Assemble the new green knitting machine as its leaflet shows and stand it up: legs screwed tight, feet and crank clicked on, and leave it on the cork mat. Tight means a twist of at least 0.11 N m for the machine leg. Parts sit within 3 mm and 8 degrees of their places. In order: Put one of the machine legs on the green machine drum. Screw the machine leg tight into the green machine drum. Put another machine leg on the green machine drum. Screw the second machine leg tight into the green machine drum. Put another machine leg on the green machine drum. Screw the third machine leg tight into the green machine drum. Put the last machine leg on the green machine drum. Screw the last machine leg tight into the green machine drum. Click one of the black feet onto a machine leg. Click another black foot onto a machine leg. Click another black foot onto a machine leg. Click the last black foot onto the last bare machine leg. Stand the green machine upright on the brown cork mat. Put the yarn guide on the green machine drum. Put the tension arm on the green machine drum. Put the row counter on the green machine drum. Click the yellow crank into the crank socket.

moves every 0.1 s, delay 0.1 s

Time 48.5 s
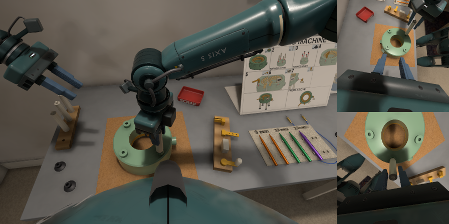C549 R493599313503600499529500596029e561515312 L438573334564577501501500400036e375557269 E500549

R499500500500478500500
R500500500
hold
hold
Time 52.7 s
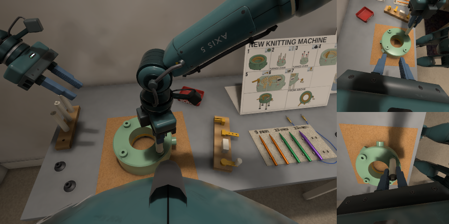C549 R493599313497600498536500407019e554500305 L438573334564577501501500400036e374557269 E500549

R499503500500512500500
hold
hold
hold
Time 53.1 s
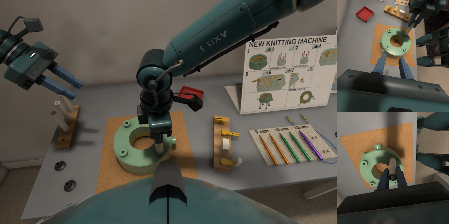C549 R493599313497600499519500402019e553498304 L438573334564577501501500400036e374557269 E500549

R500500500500500500500
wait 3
R500500500500500500510
hold
hold
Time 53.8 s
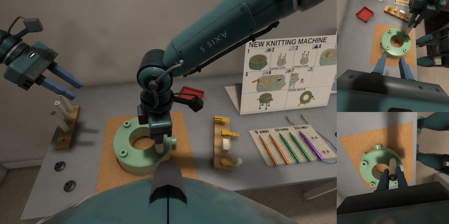C549 R493599313497600499518500402024e553498304 L438573334564577501501500400036e375557269 E500549

hold
R500500500500490500500
R499500500500469500500
R499500500500451500500
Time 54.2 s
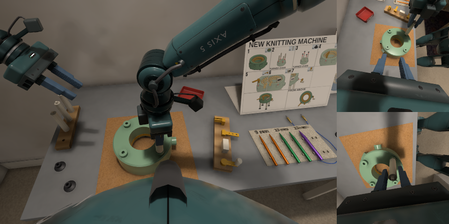C549 R493599313497600499524500403029e553498304 L438573334564577501501500400036e375557269 E500549

R500500500500444500500
R501500499500443500500
R501500499500443500500
R500500500500443500500
